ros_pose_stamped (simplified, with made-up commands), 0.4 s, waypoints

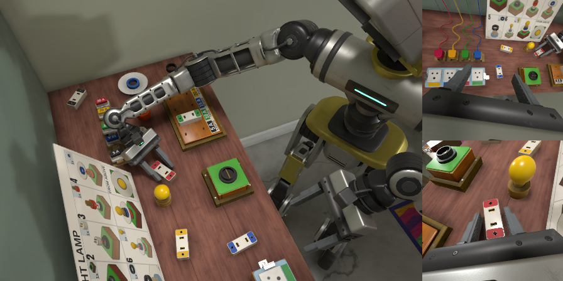R 423 -386 19, -2 79 -62, 100 3 0, 46. L 431 34 294, 49 -44 -75, -67 -74 0, 83. Base. Camera 740 50 966, -43 -34 -83, -62 78 0
right_pose: {position: {x: 0.4228, y: -0.3857, z: 0.0186}, orientation: {x: -0.628, y: -0.644, z: -0.305, w: 0.314}}
right_gripper: {position: 0.0460}
left_pose: {position: {x: 0.4311, y: 0.0344, z: 0.2944}, orientation: {x: 0.875, y: -0.335, z: 0.327, w: 0.127}}
left_gripper: {position: 0.0834}
base: {forward: 0.0000, left: 0.0000, turn_left: 0.000}

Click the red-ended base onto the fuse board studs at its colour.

right_pose: {position: {x: 0.4227, y: -0.3858, z: 0.0205}, orientation: {x: -0.628, y: -0.644, z: -0.305, w: 0.314}}
right_gripper: {position: 0.0210}
base: {forward: 0.0001, left: -0.0001, turn_left: 0.000}
